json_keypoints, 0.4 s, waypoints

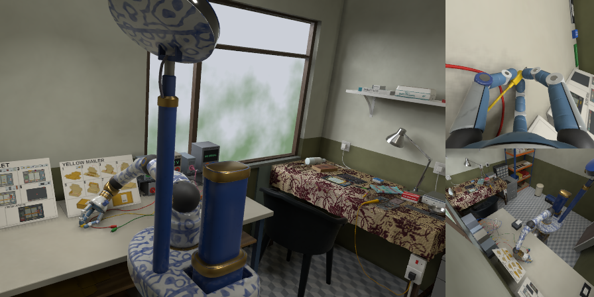R 593 204 20, -30 74 -60, 70 60 39, 11, tips 0 -14 146, 12 7 144, -11 7 146. Base. Camera -874 604 818, 75 -61 -26, -61 -79 9
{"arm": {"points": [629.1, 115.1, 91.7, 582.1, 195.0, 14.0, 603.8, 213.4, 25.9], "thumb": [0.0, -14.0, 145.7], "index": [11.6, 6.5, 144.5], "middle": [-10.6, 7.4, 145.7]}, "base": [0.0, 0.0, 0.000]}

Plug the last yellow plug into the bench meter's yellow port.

{"arm": {"points": [631.5, 105.2, 76.4, 585.4, 197.9, 14.8, 600.3, 208.9, 23.6], "thumb": [0.0, -12.2, 144.8], "index": [12.1, 6.3, 144.2], "middle": [-8.4, 2.3, 143.7]}}
